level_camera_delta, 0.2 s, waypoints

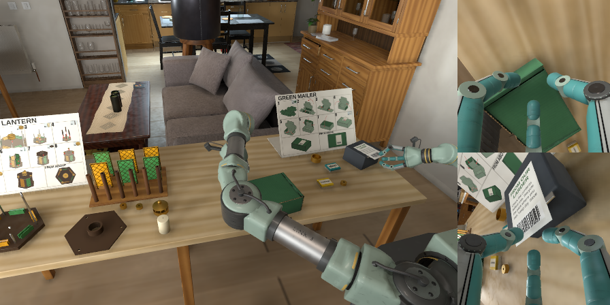R 694 729 1047, -69 47 54, 37 88 -29, 27, tips 0 -23 146, 18 10 145, -18 10 145. L 14 642 818, -9 97 22, -34 -24 91, 38, tips 0 27 147, 24 -13 146, -23 -14 147. Base. Camera 1605, 1 56 83, 100 -1 0

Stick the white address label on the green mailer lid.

R489501516500500500502t500500501i502501501m498501501 L500501500500500500501t500500500i500500500m500500500 B500500500
